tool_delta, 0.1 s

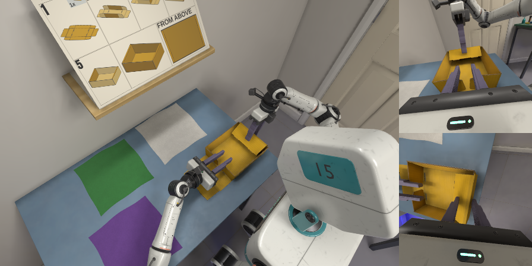R 256 908 578, -19 97 -18, 72 26 64, 39. L 131 904 467, 72 26 64, 66 0 -75, 35. Base. Camera 969, 2 84 54, 100 -2 0

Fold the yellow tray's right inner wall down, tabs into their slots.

R500501504493500500499 L497501501500500500501 B500500500
